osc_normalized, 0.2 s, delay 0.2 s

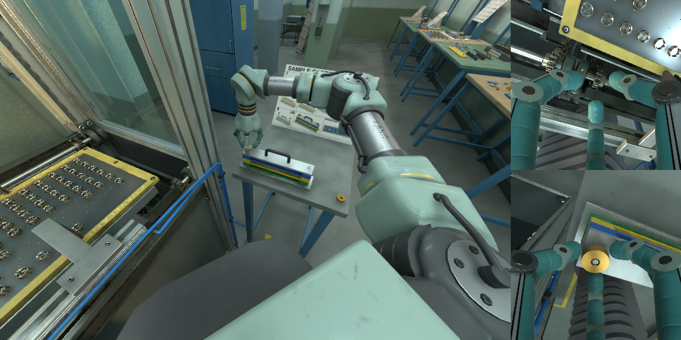R 576 -247 100, 0 0 -100, -87 -49 0, 34, tips 0 -25 146, 21 13 146, -22 12 147. L 349 471 225, 0 0 -100, 100 2 0, 32, tips 0 24 147, 21 -12 147, -20 -12 147. Base. Head -27 47. Camera 97 -34 531, 61 -31 -73, -45 -89 0

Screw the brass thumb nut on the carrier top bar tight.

[0.002, -0.001, 0.006, -0.001, 0.005, 0.677, 0.52, 0.000, 0.000, 0.000, 0.000, 0.000, 0.000, 0.000, 0.000, 0.000, 0.000, 0.000, 0.000, 0.000, 0.000, 0.000, 0.56, 0.000, 0.000, 0.000, 0.000, 0.000, 0.000, 0.000, 0.000, 0.000, 0.000, 0.000, 0.000, 0.000, 0.000]
